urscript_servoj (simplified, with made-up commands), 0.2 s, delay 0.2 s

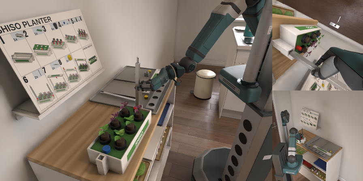R joints -99 34 110 -39 -82, -13 676 1045, 47 83 -29, -87 48 -5, 4, tips 15 33 125, 16 59 126, 7 44 65. Torso joints 649. Base. Camera -717 774 1438, 86 -10 -51, -14 -99 -4
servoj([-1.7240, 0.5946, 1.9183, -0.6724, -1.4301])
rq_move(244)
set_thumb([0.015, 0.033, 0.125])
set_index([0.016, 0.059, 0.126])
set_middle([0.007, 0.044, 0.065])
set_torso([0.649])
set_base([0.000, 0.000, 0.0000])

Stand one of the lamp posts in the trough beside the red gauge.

servoj([-1.7238, 0.6082, 1.9181, -0.6841, -1.4299])
rq_move(255)
set_thumb([0.017, 0.039, 0.123])
set_index([0.017, 0.052, 0.124])
set_middle([0.006, 0.044, 0.065])
set_base([0.000, 0.000, -0.0006])
